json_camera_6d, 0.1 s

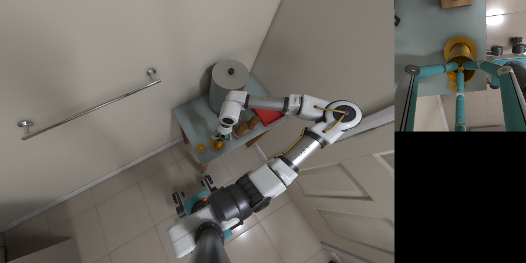R 132 33 908, -1 36 93, -14 92 -36, 11, tips 0 -12 199, 11 6 200, -10 6 200. Base. Camera 985, 0 -36 -93
{"arm": {"position": [0.132, 0.033, 0.908], "rotation": [0.990, 0.137, -0.047, -0.144, 0.921, -0.361], "gripper": 0.011, "thumb": [0.000, -0.012, 0.199], "index": [0.011, 0.006, 0.200], "middle": [-0.010, 0.006, 0.200]}, "base": [0.000, 0.000, 0.000]}

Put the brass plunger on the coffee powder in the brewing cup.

{"arm": {"position": [0.130, 0.026, 0.890], "rotation": [0.990, 0.137, -0.047, -0.144, 0.922, -0.361], "gripper": 0.014, "thumb": [0.000, -0.013, 0.199], "index": [0.011, 0.006, 0.199], "middle": [-0.011, 0.006, 0.199]}, "base": [0.000, 0.000, 0.000]}
